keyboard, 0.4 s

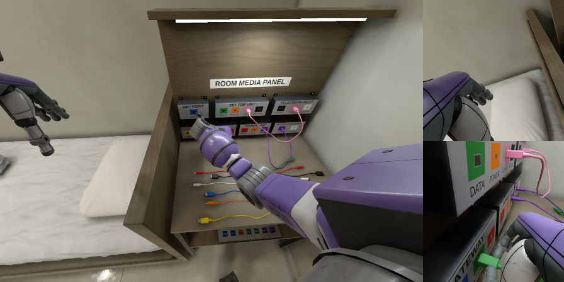R 55 516 545, -2 85 53, 99 -5 13, 4, tips 20 33 107, 18 59 109, 6 46 62, -10 43 55. L -321 190 217, 0 100 0, 45 0 -89, 96, tips 15 12 123, 21 -106 124, 4 -106 125, -13 -107 122. Base. Head -27 46. Camera 1377, 0 72 70, 100 0 0

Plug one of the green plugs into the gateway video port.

R> z5 thumb 0 -13 4 index -3 15 5 middle 0 -1 1 ring 0 -1 1
